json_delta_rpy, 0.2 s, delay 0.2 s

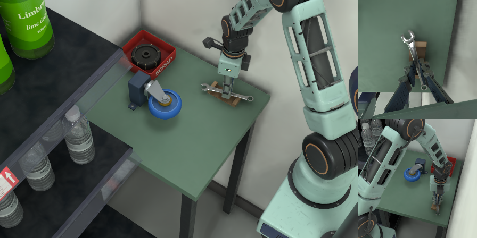R 403 -223 32, -1 0 -100, 28 -96 0, 12. Camera 5 673 1287, 30 -47 -83, -83 -56 2

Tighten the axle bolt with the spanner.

{"arm": {"position": {"x": 0.0, "y": 0.0, "z": 11.7}, "rotation": {"roll": 0.0, "pitch": 0.1, "yaw": 0.5}, "grip": 0.00}}
